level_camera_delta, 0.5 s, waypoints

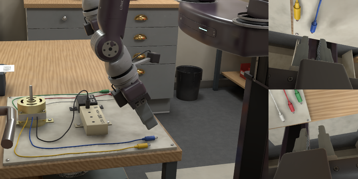R -72 330 1279, 32 94 8, -25 0 97, 22. L 51 405 916, 47 87 15, -31 0 95, 21. Base. Camera 459, 1 33 94, 100 -4 0

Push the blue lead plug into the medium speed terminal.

R500500500500500500500 L498537496503501491500
